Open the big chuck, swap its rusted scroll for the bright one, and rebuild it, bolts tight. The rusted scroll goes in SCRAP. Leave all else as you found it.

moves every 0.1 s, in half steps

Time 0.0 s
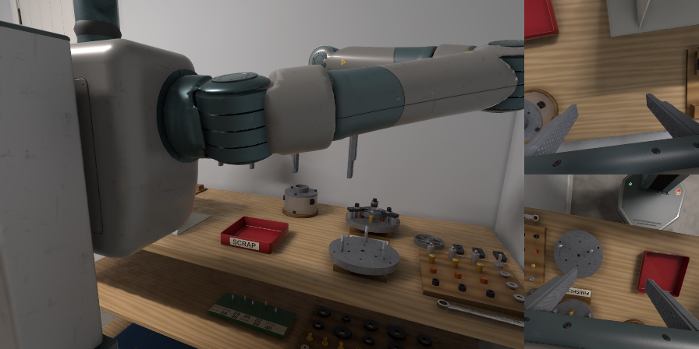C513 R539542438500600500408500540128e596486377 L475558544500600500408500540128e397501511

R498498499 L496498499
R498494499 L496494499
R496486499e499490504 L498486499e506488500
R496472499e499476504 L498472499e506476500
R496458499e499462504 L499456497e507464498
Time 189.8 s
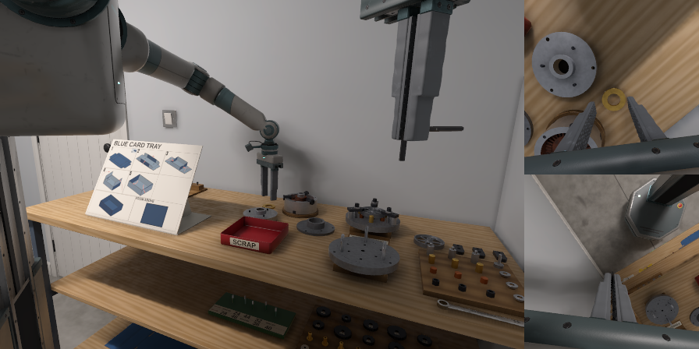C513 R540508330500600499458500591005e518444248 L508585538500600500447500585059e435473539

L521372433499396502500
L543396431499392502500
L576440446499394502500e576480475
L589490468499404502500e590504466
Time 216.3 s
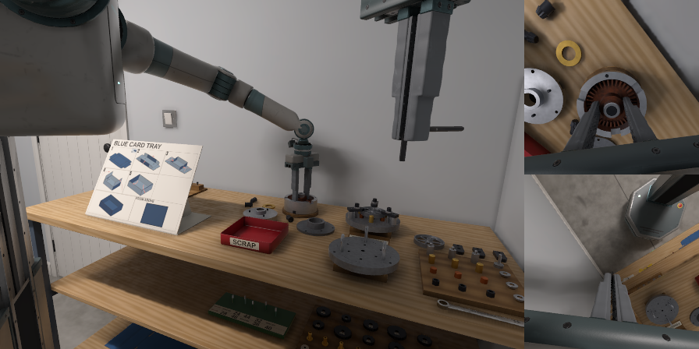C513 R540509330500600500458500591005e518444248 L538586527500600500584500554044e462479525

L497476501
L498466499
L496462499
L496460499
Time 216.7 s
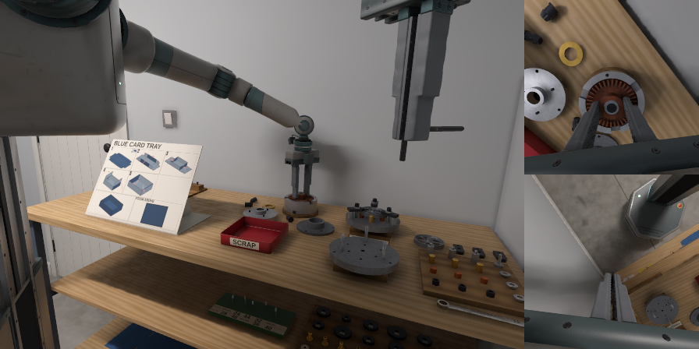C513 R540508330500600499458500591005e518444248 L538582527500600500584500554044e461477526

L498460499
L498454499e501478503
L498454499e501476503
L496454499e503478503
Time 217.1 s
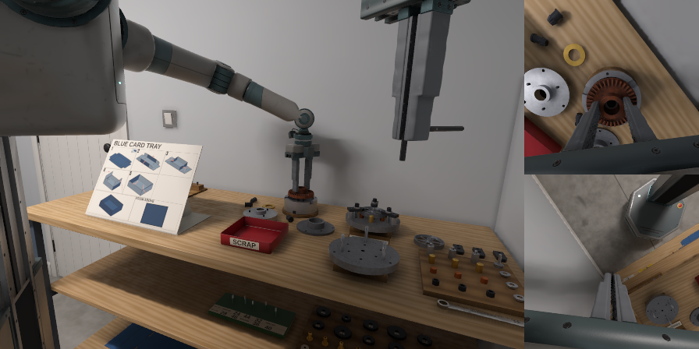C513 R540508330500600499458500591005e518444248 L539576527500600500584500554044e460474528

L494454493500506500500e499474504
L489450485500512500500
L475446465500522500500
L460446442500530500500
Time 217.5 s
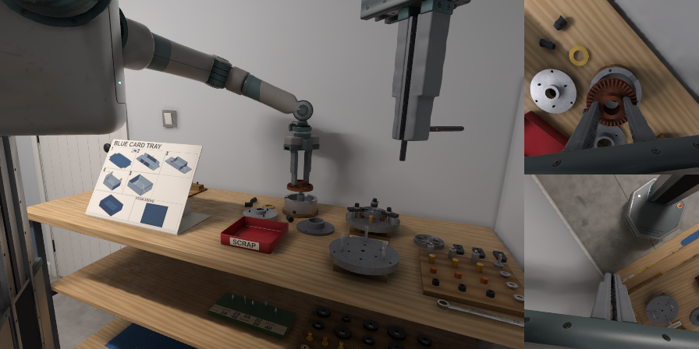C513 R540509330500600499458500591005e518444248 L536569524500600500588500547044e458469530

L439450413498540499500
L423458389498548499500e464470522
Re505500504 L409470373498552499500e466474521
L406480366499554502500e479482511
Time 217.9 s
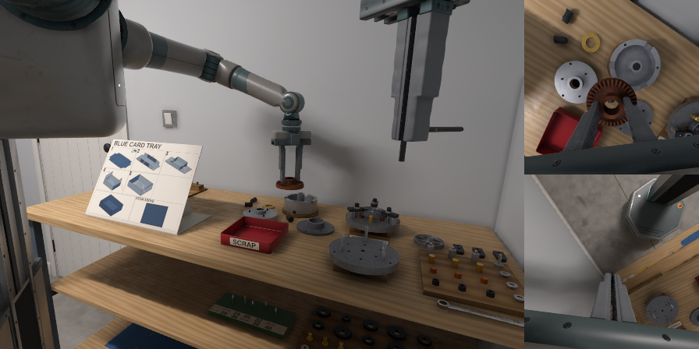C513 R540508330500600499458500591005e518445248 L524563506501600501598499521044e450463534

L404490365499556502500e490492505
L405500363499556502500e500502500
L405512363497556501500e510506495
L406520366497556501500
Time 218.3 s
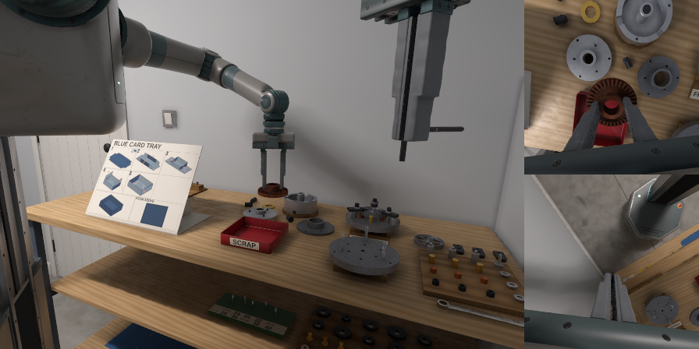C513 R540509330500600499458500591005e518444248 L510564486500600501600500492044e449463535

L413532375497554501500
L423544389499550502500
L440554417499542502500
L459558446500532500500
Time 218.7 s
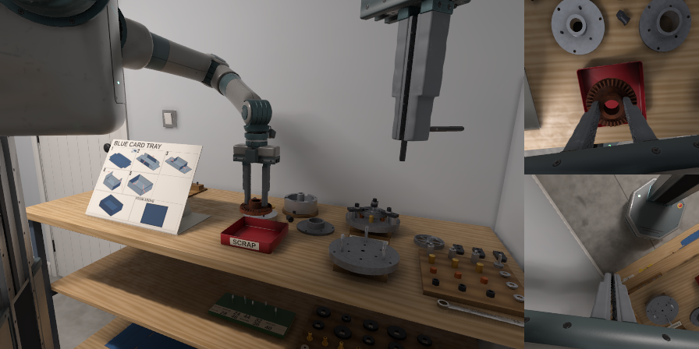C513 R540509330500600500458500591005e518444248 L496573465500600500592500460044e455468531

L478554472500520500500
L488544487498512499500
L495526496
hold
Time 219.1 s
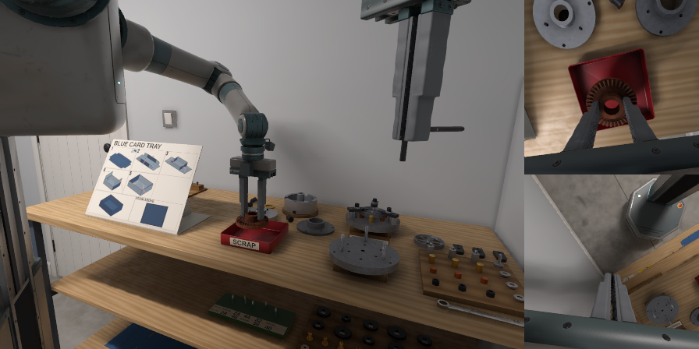C513 R540509330500600500458500591005e518444248 L494581463500600500589500454044e457475529

hold
hold
L499500504
L500510506e506500496
L500524506
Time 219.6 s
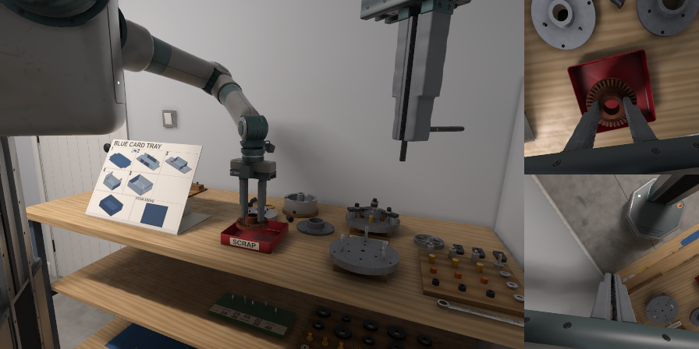C513 R540509330500600500458500591005e518444248 L495582464500600500589500454044e457475529

L499534504
L497542501
L496542500
L496532499
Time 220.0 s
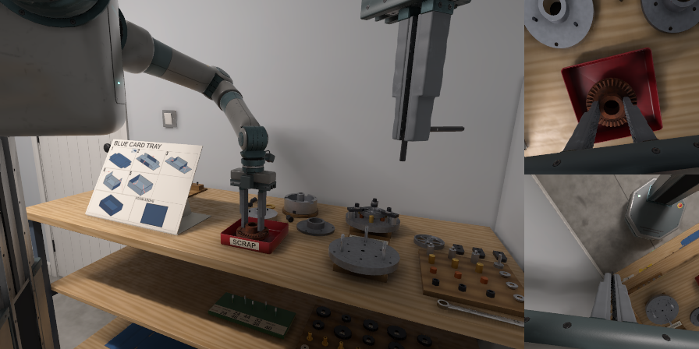C513 R540509330500600500458500591005e518444248 L495590464500600500589500454044e458480528

L498520499
hold
hold
L497494501
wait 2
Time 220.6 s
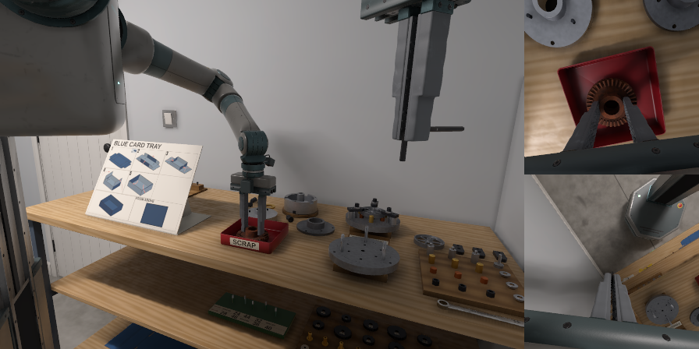C513 R540509330500600500458500591005e518444248 L495593464500600500589500454044e458482527

L497500501500500500512
hold
hold
hold
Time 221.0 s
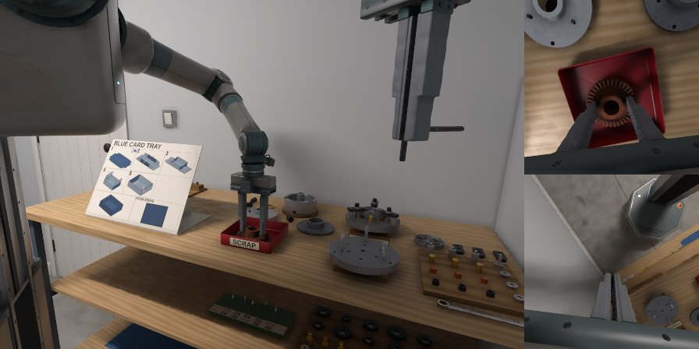C513 R540509330500600500458500591005e518444248 L495593464500600500589500454056e458482527

L497488501
L498470499
L497448503500494500500
L494432510500484500500
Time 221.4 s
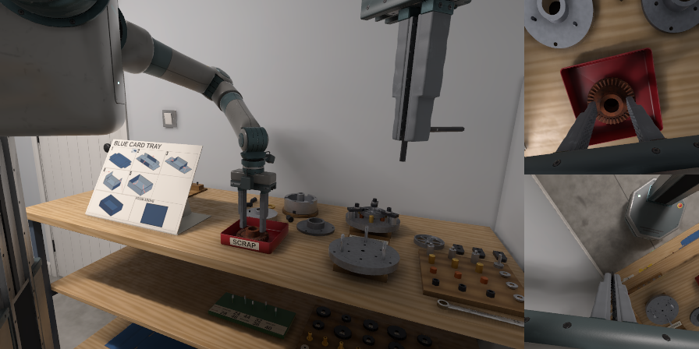C513 R540509330500600500458500591005e518444248 L495589464500600500589500454056e457479528

L487416529500470500500
L479402556500458500500
L467400586500448500506e405432552
L458406610500444500500
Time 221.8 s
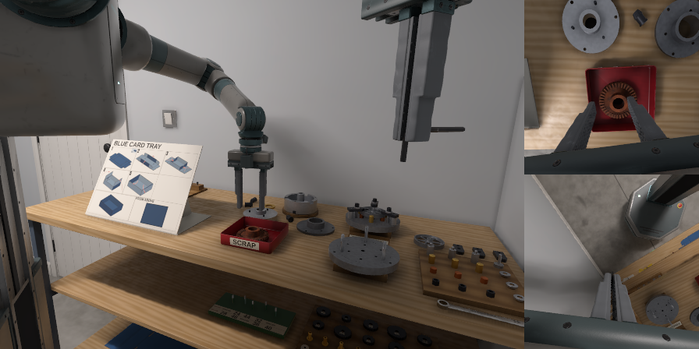C513 R540509330500600500458500591005e518444248 L492574472500600500597500475062e447470535

L445418627500440500500
L437432637500438500500
L431442641501438503500
L429452642501438503500
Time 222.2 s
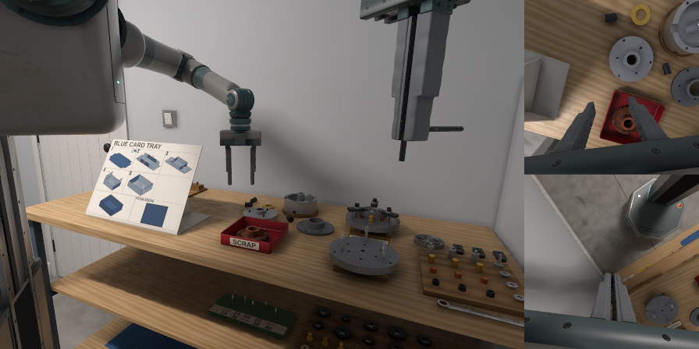C513 R540509330500600500458500591005e518444248 L483561494501600500599499510062e420462544

L423460640501440503500
L417468638500440500500
L413474638502440501500
L411478637502438501500
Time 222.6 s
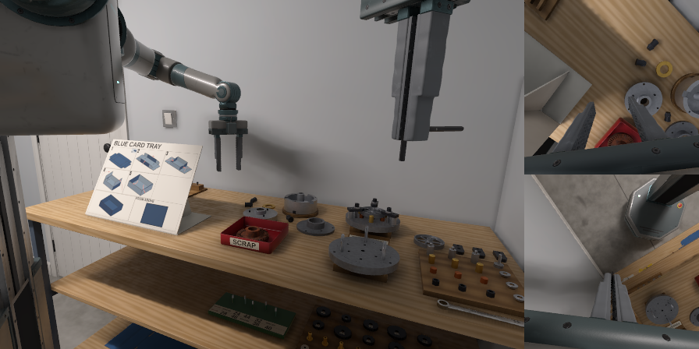C513 R540509330500600500458500591005e518444248 L471556515500600499591500541062e392462544

L407482636502438501500
L406486635502438501500
L401490631502438501500
L397494630502440501500e410510468
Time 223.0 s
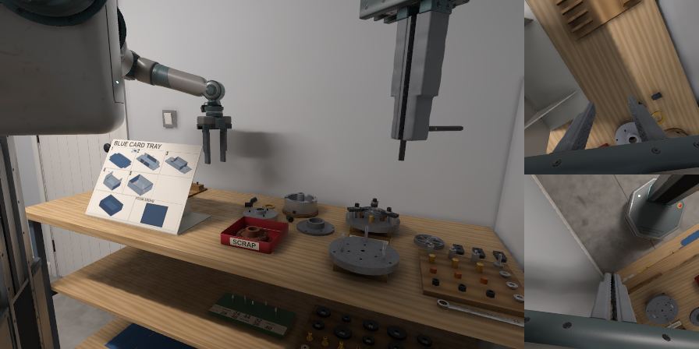C513 R540508330500600500458500591005e519444248 L454553541500600499567500574062e372462540

L394498626502440501500e420514467
L393502624502440501500e430516471
L390506621502438501500e442514473
L387512617502438501500e451510477
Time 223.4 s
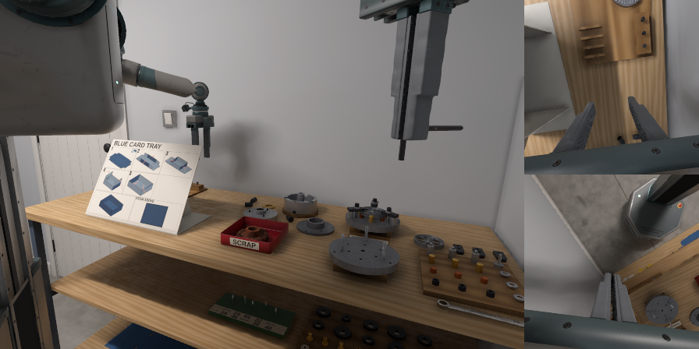C513 R540508330500600500458500591005e519444248 L436553563500600499537500593062e358465535

L385516617502438501500e464508482
L384520614502438501500e472506485
L381526609502438501500e479506488
L379532604502440501500
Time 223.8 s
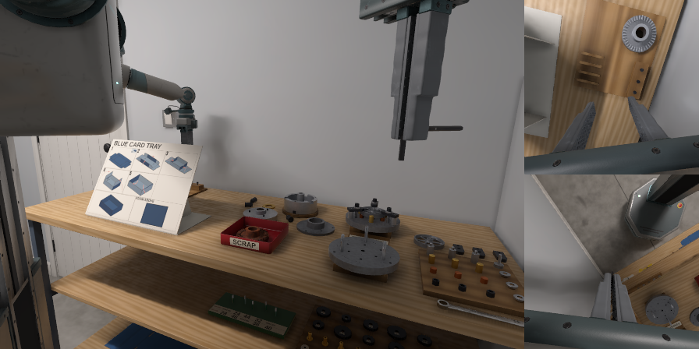C513 R540508330500600500458500591005e519444248 L416557583500600499501501600062e352466532

L377542598502440501500
L376554594502440501500
L384566584502440501500
L398576570502444501500
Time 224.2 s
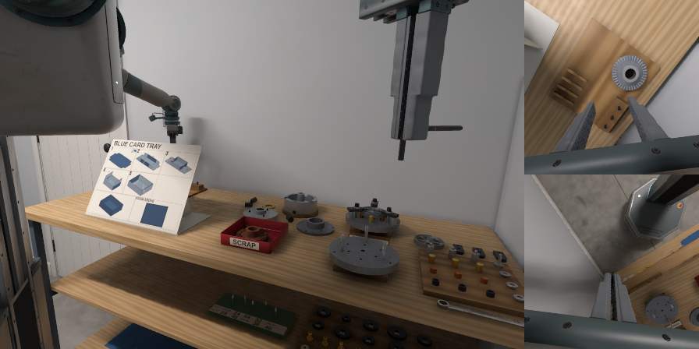C513 R540508330500600500458500591005e519444248 L396566599501600499466502594062e354466533

L422580554502450501500e570494535
L445578537503460503500
L468568522503470503500
L486556510504482501500
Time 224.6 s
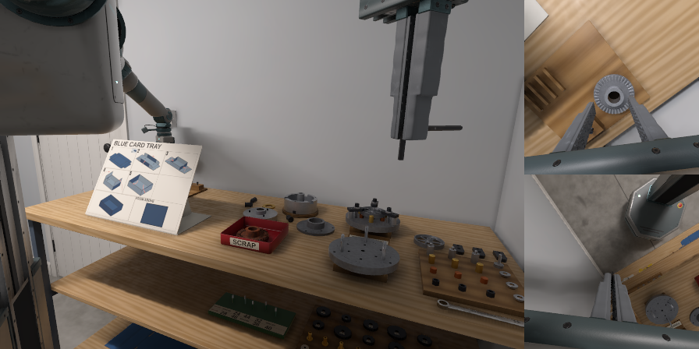C513 R540508330500600499458500591005e519444248 L385579607500600499443501582062e366466538

L492538503
L496520499
hold
hold
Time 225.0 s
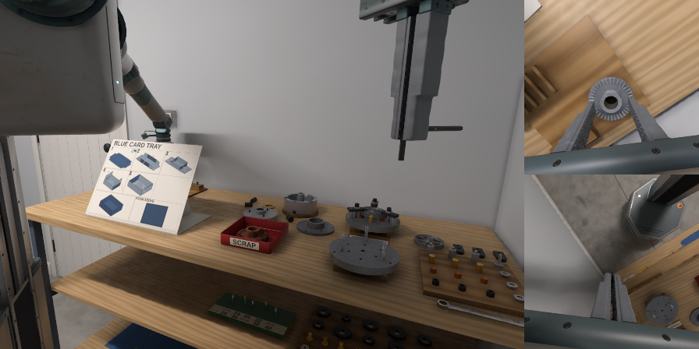C513 R540508330500600499458500591005e519444248 L384585607500600500439500580062e371467540

hold
hold
hold
L501496496
L504496495
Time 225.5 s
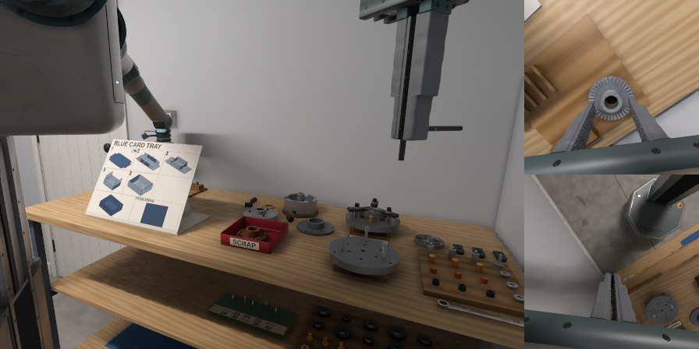C513 R540508330500600499458500591005e519444248 L384585607500600500440500580062e371467540

hold
hold
hold
L497504497
L496514499
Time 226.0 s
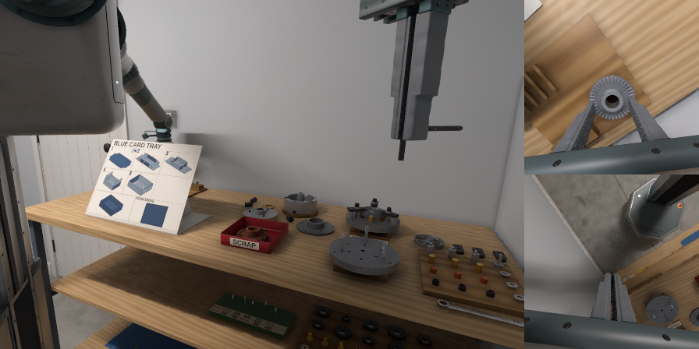C513 R540508330500600499458500591005e519444248 L385585607500600500440500580062e371467540

L496524499
L499530497
L501528498
L499522497e520520503
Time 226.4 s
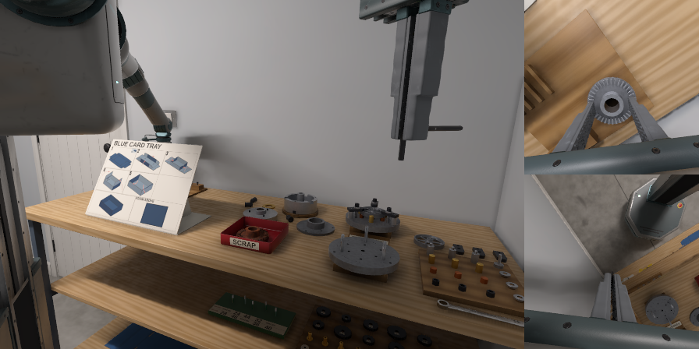C513 R540508330500600499458500591005e519444248 L385590607500600500440500580062e376469541

hold
hold
hold
hold
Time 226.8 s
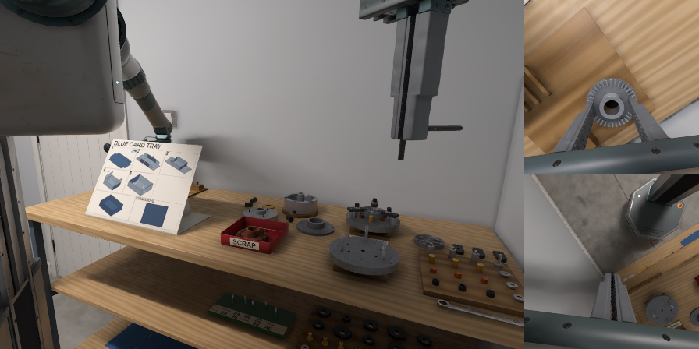C513 R539508330500600499458500591005e519444248 L384592607500600500440500580062e377471541

hold
L501498498500500500460
L501498498500500500460
L499498497500500500460
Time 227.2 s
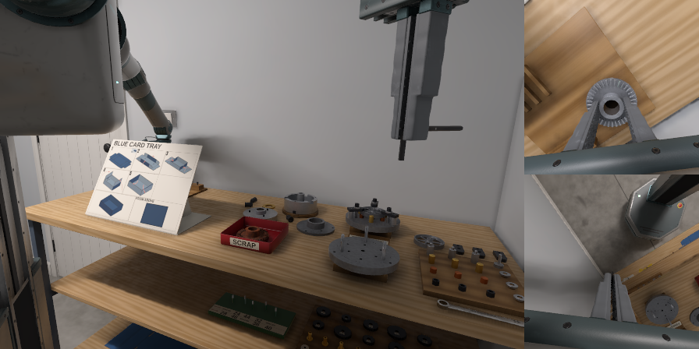C513 R540508330500600499458500591005e519444248 L384592607500600500440500580043e377471541

L499498497500500500490
L499498497500500500490
L499498497500500500490
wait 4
L499490497
L500480496
L502466494500504500500
L507450492500508500500
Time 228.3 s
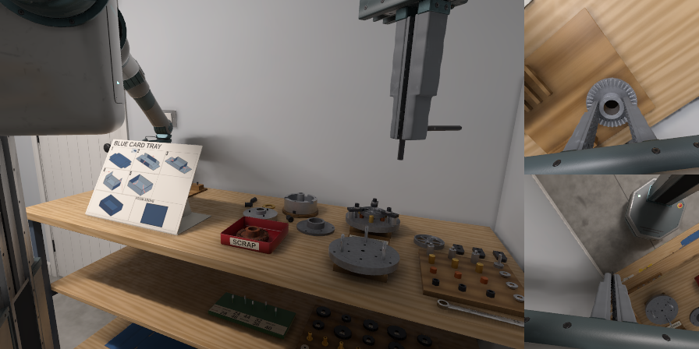C513 R540508331500600499458501591005e519444248 L385591607500600500440500580044e375470541

L524434483501516498500
L544418474501522498500
Re502498505 L574414458501528498500e441470480
L600414446501534498500
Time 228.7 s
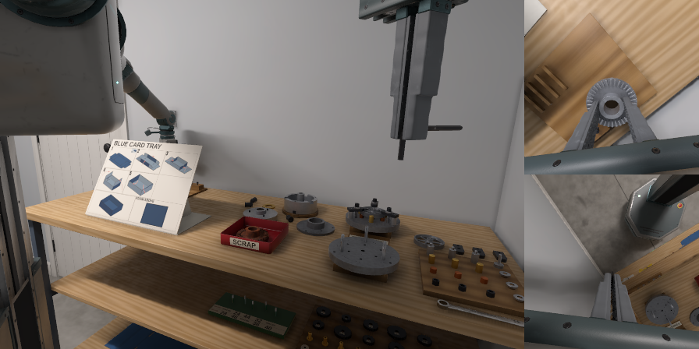C513 R539508330500600499458500591005e518444248 L391579604500600500449500586044e364465537

L621426435500540500500
L633436431501542498500
L641446428501542498500
L640454425501540498500
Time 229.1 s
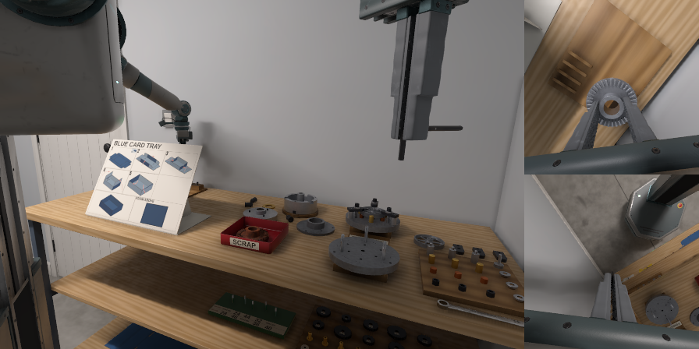C513 R540508330500600499458501591005e519444248 L413569593499600500471500596044e361462537

L641460423498542499500
L641466421498542499500
L641470421498542499500
L643474422501540498500
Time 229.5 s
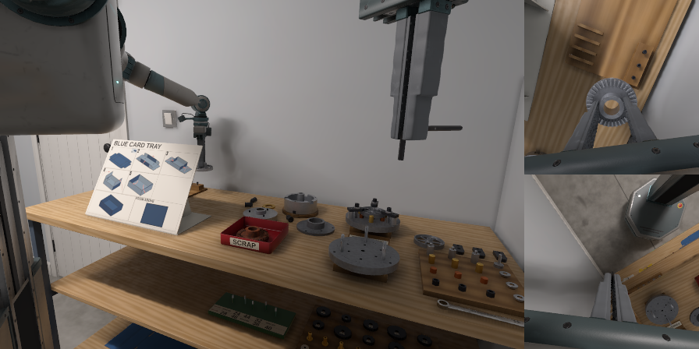C513 R540508330500600499458501591005e519444248 L437564580499600500496500600044e370463540

L643476422501540498500
L644478420500542500500
L644480420498542499500e607508522
L644482420498542499500
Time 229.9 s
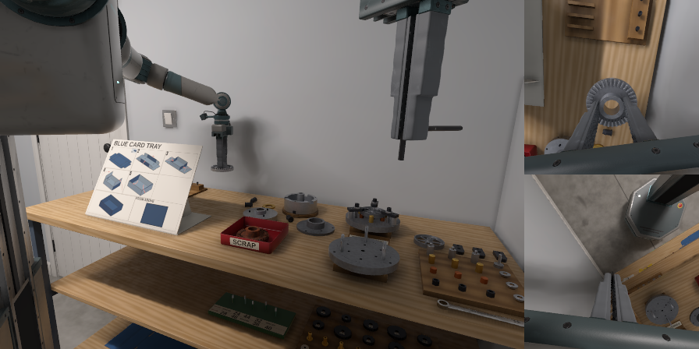C513 R540508330500600499458501591005e519444248 L461561567499600500520500598044e385465543

L643484422501542498500
L643486422501542498500
L643490422501540498500
L643492422499540497500
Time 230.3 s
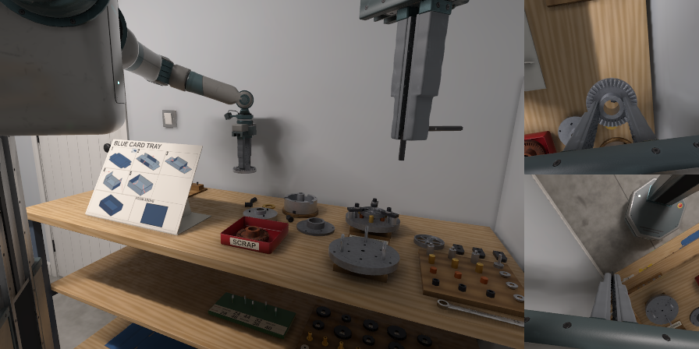C513 R540508330500600499458501591005e518444248 L486560555500600500543500590044e405467545

L641494421500540500500e645512485
L641496421501542498500e648508477
L643500422501542498500
L641506423501542498500
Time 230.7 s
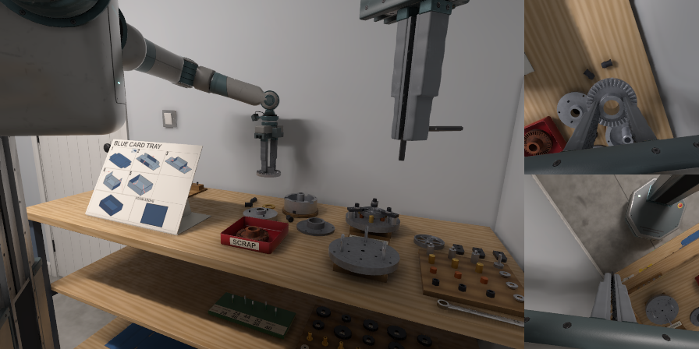C513 R540509330500600499458501591005e518444248 L511561542500600500564500577044e429469541

L633512427501538498500
L620520432501536498500
L596526445501530498500
L574528458501524498500
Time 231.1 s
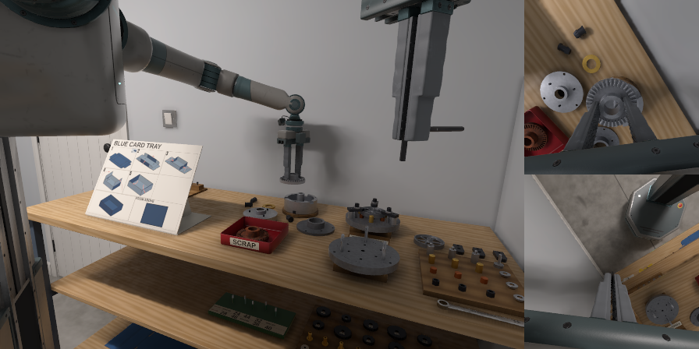C513 R540509330500600499458500591005e518445248 L530565531500600500578500563044e450473533

L544530474501516498500e560524465
L523532485500512500500e538520474
L506528496e526518482
L501522498e520516486
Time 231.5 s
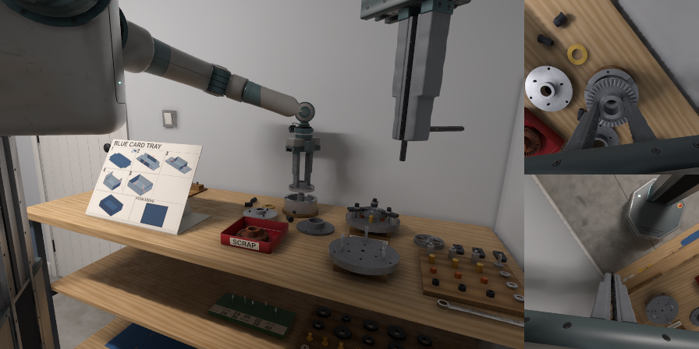C513 R540509330500600500458500591005e518444248 L539571527500600500584500554044e457477529

Le512510492
hold
L496494499
hold
hold
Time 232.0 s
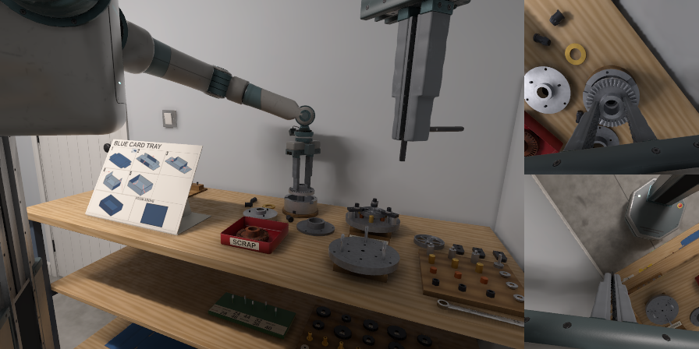C513 R540509330500600499458500591005e518444248 L539574527500600500584500554044e458478528

hold
hold
L496492500
L494492500
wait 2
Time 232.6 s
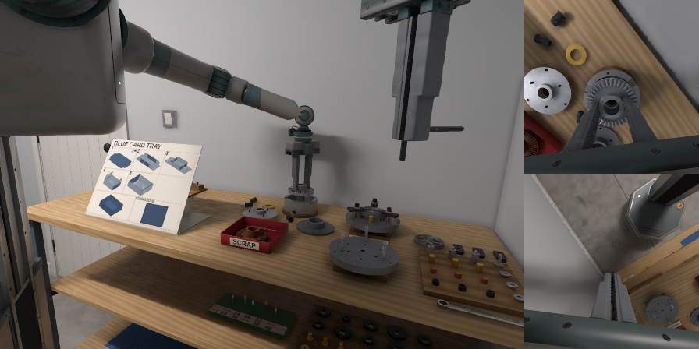C513 R540509330500600499458500591005e518444248 L538574527500600500584500554044e457478528

hold
L498494499
L498498499
L498506499
L498514499
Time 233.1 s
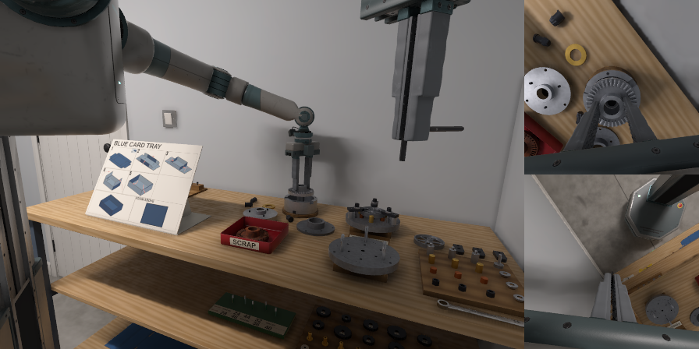C513 R540509330500600499458500591005e518444248 L538575527500600500584500554044e458478528

L498520499
L496524499
L496524499
L496522499
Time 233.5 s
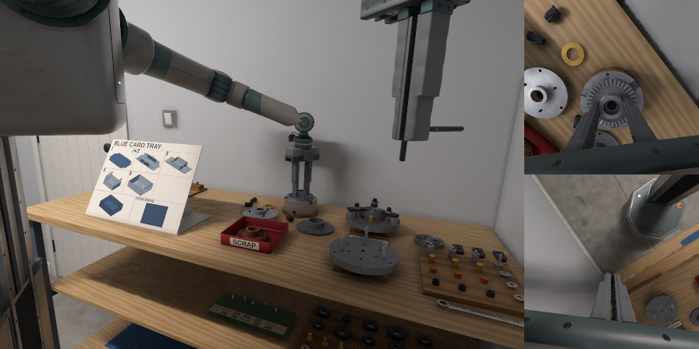C513 R540509330500600499458500591005e518444248 L538581527500600500584500554044e458481527

L498522499
L498522499
L496518499
L496510499
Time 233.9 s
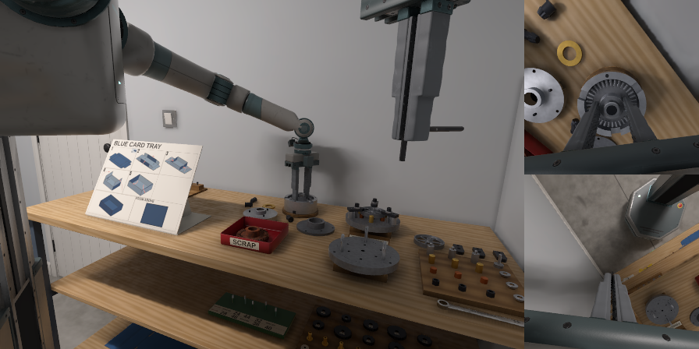C513 R540509330500600499458500591005e518444248 L538585527500600500584500554044e459484526

hold
hold
hold
hold
L498500499500500500514
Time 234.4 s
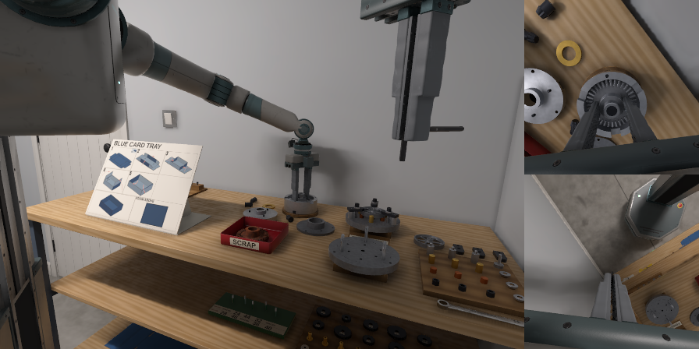C513 R540509330500600500458500591005e518444248 L538586527500600500584500554044e459485526

hold
hold
L496500499
L496492499
L496480499e504486501
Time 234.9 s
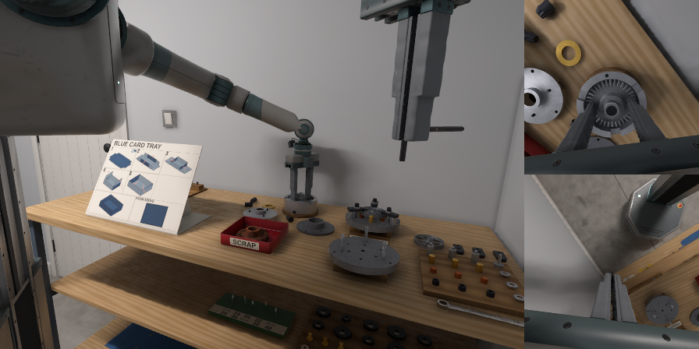C513 R540509330500600500458500591005e518444248 L539586527500600500584500554058e459485526

L497464501
L497454501
L491446501500504500500
L480442503500510500500
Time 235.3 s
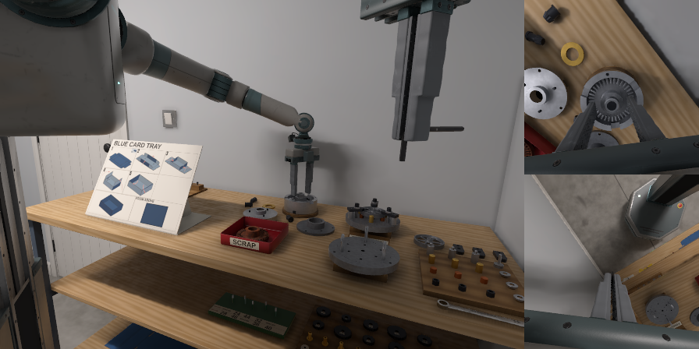C513 R540509330500600500458500591005e518444248 L538580527500600500584500554058e458481527

L453440510500516500500
L416446517500524500500
L382460528500530500484e393464556
L357478531498534499500
